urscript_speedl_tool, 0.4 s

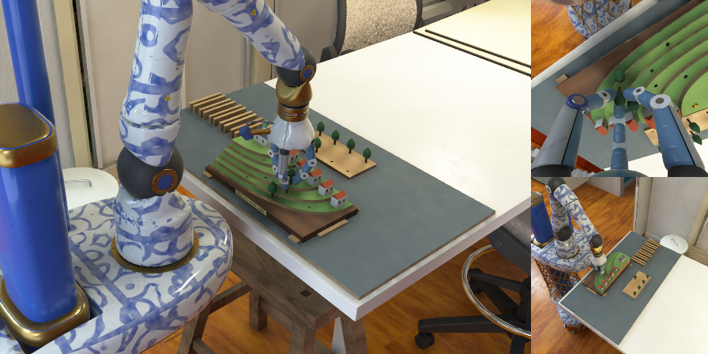R 75 786 1176, 0 100 3, 33 -2 94, 14, tips 0 -14 147, 13 8 147, -14 8 147. Base. Camera 864, 2 55 83, 100 -4 0

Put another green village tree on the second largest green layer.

speedl(in_tool([0.000, 0.000, 0.011, 0.00, 0.00, 0.00]), a=5)
rq_move(255)
set_thumb([0.000, 0.000, 0.000])
set_index([0.000, 0.000, 0.000])
set_middle([0.000, 0.000, 0.000])
set_base([0.000, 0.000, 0.000])
